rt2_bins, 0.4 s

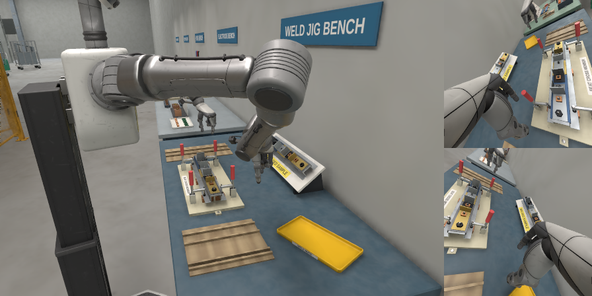R 508 -201 194, 0 1 -100, 69 72 1, 38, tips 12 14 135, 16 88 136, 7 47 80, -11 43 71. L 550 382 193, 0 0 -100, -47 88 1, 37, tips 13 -14 134, 16 -87 136, 7 -47 81, -11 -44 71. Base. Camera 2 -968 649, 40 85 -36, 90 -43 -3

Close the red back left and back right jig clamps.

0 124 55 130 128 128 72 160 128 128 128 128 128 128 128 128 128 128 128 128 113 158 129 128 129 202 161 128 128 128 128 128 128 128 128 128 128 128 128 128 128 128
